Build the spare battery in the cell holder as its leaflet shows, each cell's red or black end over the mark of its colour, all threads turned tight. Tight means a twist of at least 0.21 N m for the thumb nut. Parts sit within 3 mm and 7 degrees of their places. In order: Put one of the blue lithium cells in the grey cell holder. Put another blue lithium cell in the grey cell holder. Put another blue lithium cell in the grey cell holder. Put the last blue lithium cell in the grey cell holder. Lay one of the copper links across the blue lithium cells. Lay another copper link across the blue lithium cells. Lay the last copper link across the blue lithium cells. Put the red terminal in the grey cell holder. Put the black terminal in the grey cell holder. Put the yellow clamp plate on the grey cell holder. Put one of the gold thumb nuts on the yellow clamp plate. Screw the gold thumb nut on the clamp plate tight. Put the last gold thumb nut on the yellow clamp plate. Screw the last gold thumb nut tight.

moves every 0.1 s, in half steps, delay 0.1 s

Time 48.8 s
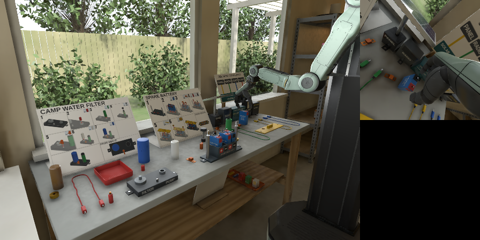C517 R612591623524597498435517574048t519510649i519602650m508553590r487549579e670537535

R500540500
R502532498
R502516498
R500504500
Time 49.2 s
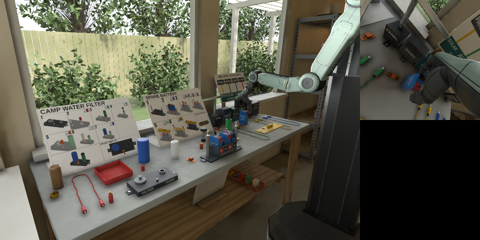C517 R612598623524597498435518574048t519510649i519602650m508553590r487549579e670538535

hold
Rt500503500i500498500
Rt500506500i500495500
hold
Rt500505500i500495500
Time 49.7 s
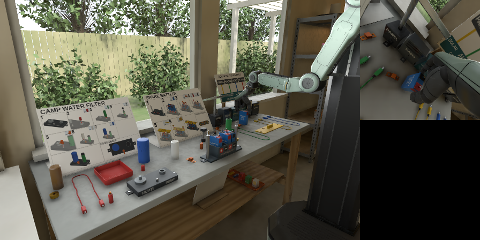C517 R612598623524597499435517574041t519515649i519598650m508553590r487549579e671538534

Rt500504500i500495500
Rt500504500i500495500
Rt500504500i500495500
Rt500499500i500495500
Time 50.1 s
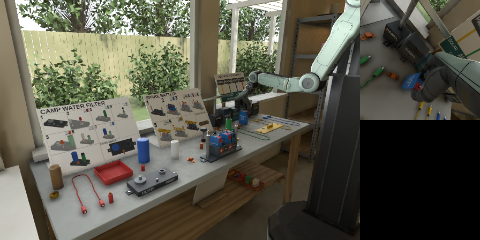C517 R612598623524597499435517574035t519519649i519593650m508553590r487549579e671538534

Rt501503500i501495500m500500499
Rt501512498i502488498m500500497r500500497
Rt501521497i502482497m500500496
Rt501521496i502481496m500500496r500500496
R500498498t501522496i502479496m500500496r500500497
R500484500i503479496m500500496r500500497
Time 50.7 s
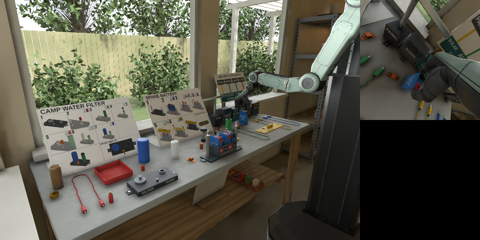C517 R612598623524597499435517574032t519520648i519590650m508553585r487549576e671538534

R500470500m500500496r500500497
R500464500m500500496r500501497
R500468500m500500496r500501497
R500478500
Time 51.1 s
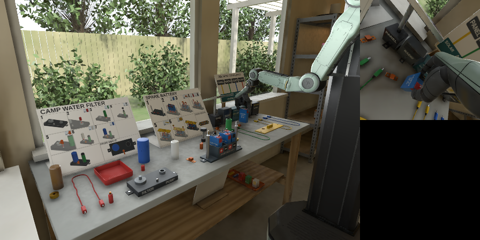C517 R612593623524597499435517574032t520520648i520591650m508553580r487549571e671538534

Rm500501497r500501497
R500496500
hold
Rr499501499
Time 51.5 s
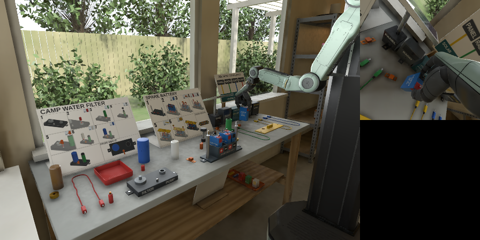C517 R612591623524597499435517574032t519520648i520591650m508554576r487550568e670538535

hold
hold
R500476500500498500500
R500450498
R499426496500494500500
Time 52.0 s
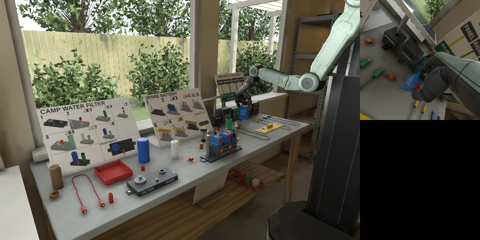C517 R612587623524597499434517573033t520520648i520591650m508554576r486551567e670537535

R497412492498488500500
R494404481498478500500
R490406468498466500500
R481424457498454500500
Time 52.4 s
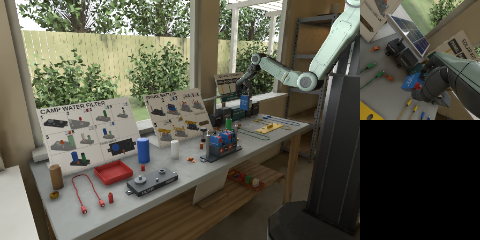C517 R611566619523597503423517561033t519521648i520591650m508554576r486551567e669536537

R474446448498446500500
R469468444498442500500
R465482443496442499500
R463492441496442499500
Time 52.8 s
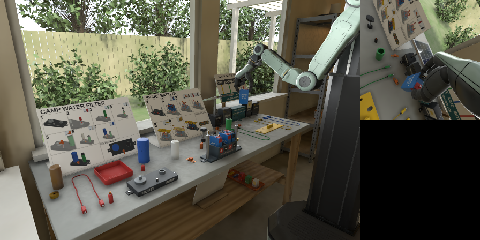C517 R604558608520597512404517523033t519521648i520591650m508554576r486551567e667536537

R459498438496442499500
R456504436496442499500
R454508436498444500500
R452510435498444502500
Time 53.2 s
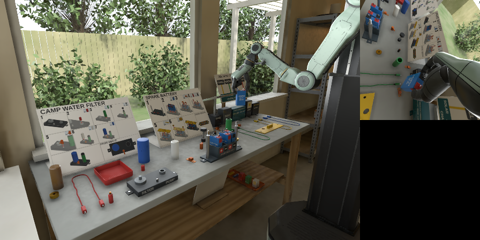C517 R594558594514597519404518480033t519521648i520591650m508554576r486551567e664535536

R452512435496442501500
R450514435498442500500
R446514433498442500500
R444514432498442502500
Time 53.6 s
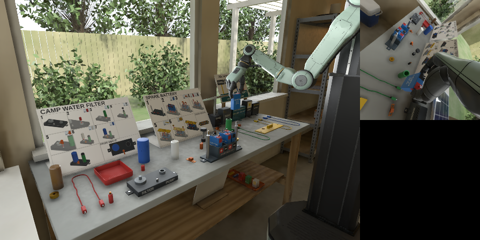C517 R583562580505597523422518440033t519521648i520591650m508554576r486551567e658533535

R444516434498444502500
R442514432498444500500
R442514432498444500500
R440514432498444502500
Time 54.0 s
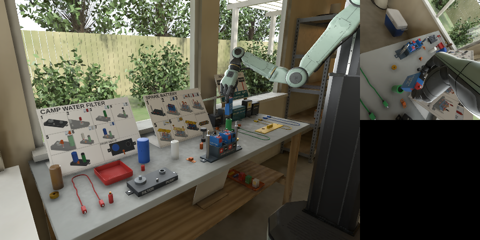C517 R569566565495597522455517412033t519521648i520591650m508554576r486551567e648529534

R440514432498444502500
R440514432498444500500
R440512432500442502500
R438512430500442502500
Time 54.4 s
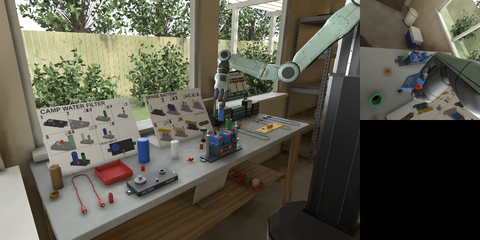C517 R557569551487598517492516402033t519521648i520591650m508554576r486551567e638524533

R440512430498446502500
R446510435498450502500
R451508439500454502500
R457506442500458502500
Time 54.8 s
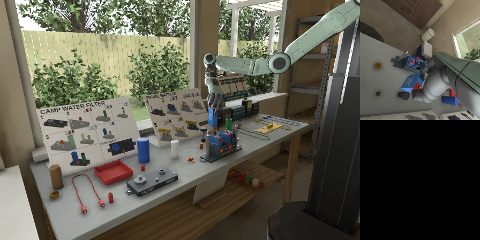C517 R542573534480598509537516408033t519521648i520591650m508554576r486551567e619509528

R465506445500462502500
R472506448500468502500
R484508450498474502500
R496508451498480500500
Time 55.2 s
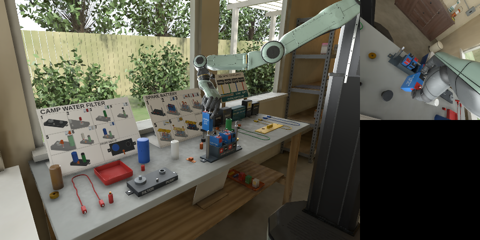C517 R536575524478598503557515419033t519521648i520591650m508554576r486551567e610500524

R512508457500488500500
R523510463
R531512464
R531508466
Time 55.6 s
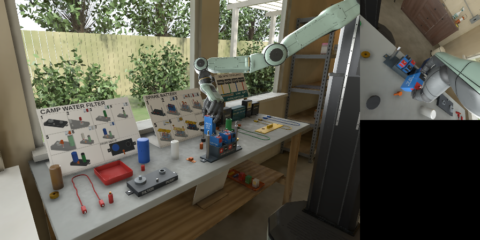C517 R540578513478598502563515424032t519521648i520591650m508554576r486551567e613506517

R531510466t502521497
R529512463
R531512466
R528510467
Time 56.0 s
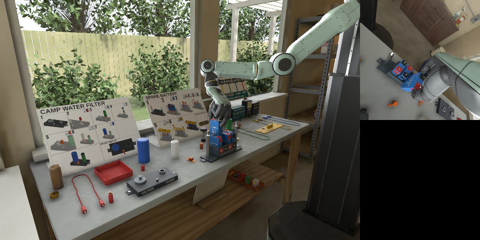C517 R546580506478598502563515424033t520521649i520591650m508554576r486551567e619513514

R524508471
R517506480
R509502489
hold
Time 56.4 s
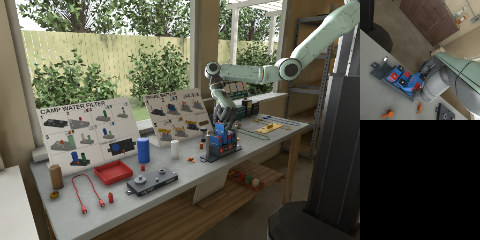C517 R550582501478598502563515424033t520521649i520591650m508554576r486551567e625519511

hold
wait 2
R500498500
R498500502
R498502502
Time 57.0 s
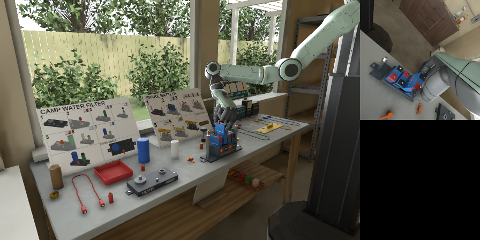C517 R550582501478598501563515424033t520521649i520591650m508554576r486551567e625519511

R500504500
R500506500502500502500
R500508500
R500512500
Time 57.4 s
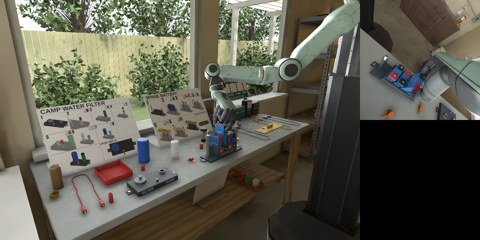C517 R550584501477597502563516424033t520521649i520591650m508554576r486551567e625519511

R502518500
R502524500
R500528500
R500526500
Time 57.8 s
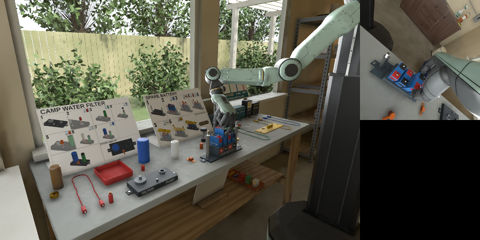C517 R550590501477597502563516424033t520521649i520591650m508554576r486551567e625519511

R500524500
R500522500
R500516500
R500510500
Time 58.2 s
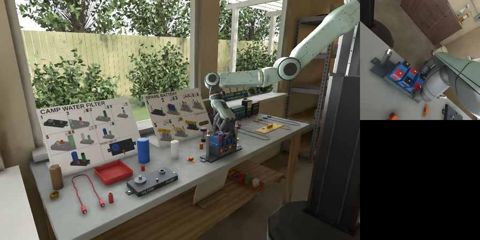C517 R550595501477597502563516424033t520521649i520591650m508554576r486551567e624518511

R502506500
hold
hold
R500498498
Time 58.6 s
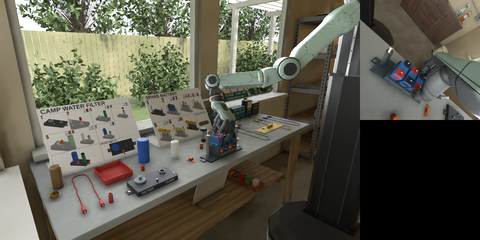C517 R550596501477597502563516424033t520521649i520591650m508554576r486551567e624518511

hold
R500500500t501516497i501484497
Rt500505499i500495499
R500498500t500499500i501500500
Ri501500500
Rt500499500i501500500
Ri500501500
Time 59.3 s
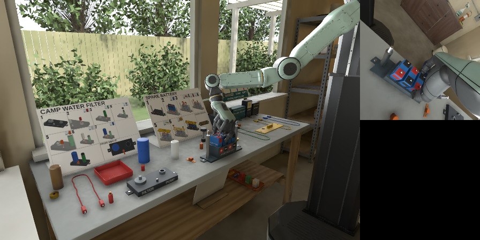C517 R550596501477597502563516424036t520518649i520593650m508554576r486551567e624518511

Rt500497500i500503500
Rt500494500i500506500m500499504r500499503
Rt500495500i500505500m500499508r501498507
Rt500498500i500502500m500498509r501497508
Rm500500507r500499507
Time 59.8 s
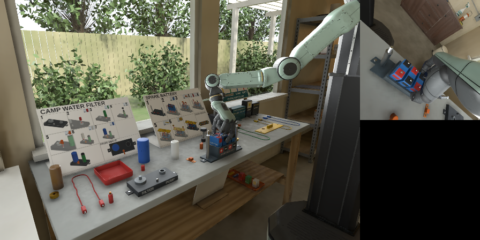C517 R550596501477597502563516424043t520513649i520598650m508552584r487549574e624518511

Rm500500505r500500505
Rr500500503
Rm500500502
R500496500r500500501
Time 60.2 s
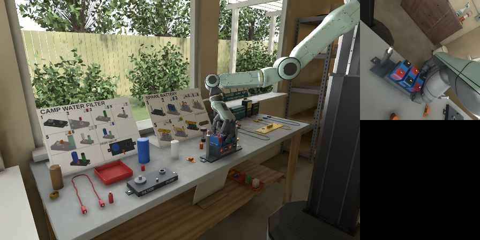C517 R550596501477597502563516424043t520513649i520598650m508552588r487549579e624518511

R500482500
R500466500
R494450499
R484436500
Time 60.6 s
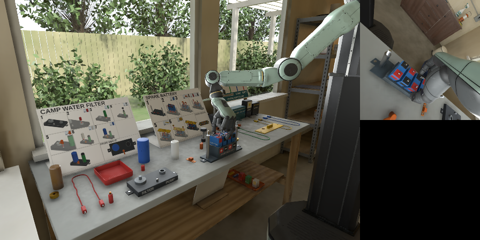C517 R550591501477597502563516424043t520513649i520598650m508552589r486549580e624519511

R464432499500498498500
R446432499
R442438499
R450444500
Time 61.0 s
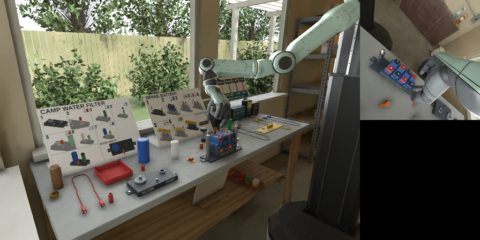C517 R539574501478597502563516424043t520513649i520598650m508552589r486549580e614508511

R462454499
R472466498
R486482500
hold
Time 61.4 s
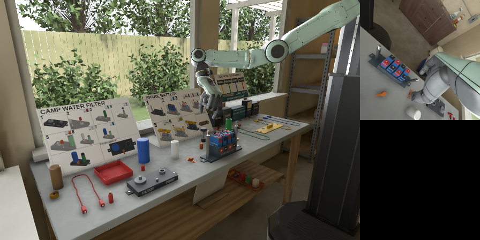C517 R533567500478597502564516424043t520513649i520598650m508552589r486549580e608499511

hold
R500500500
hold
B504500500
B512500501
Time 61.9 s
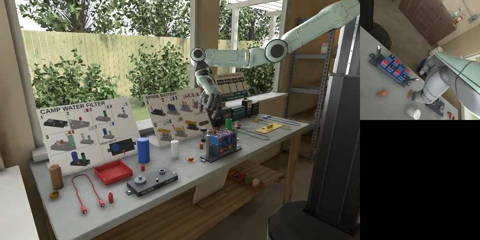C517 R533566501478597502563516424043t520513649i520598650m508552589r486549580e607499511

B521500503
R495504495500502500500 B529500505
B536500506
B543500507
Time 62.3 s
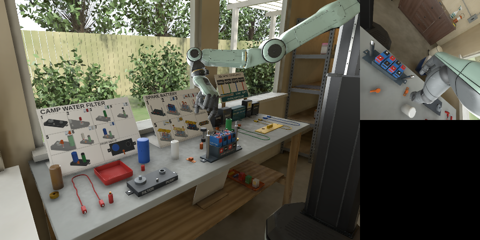C517 R526566494477597501564516424043t520513649i520598650m508552589r486549580e601499505

B549500508
B553500508
B556501509
B559501510
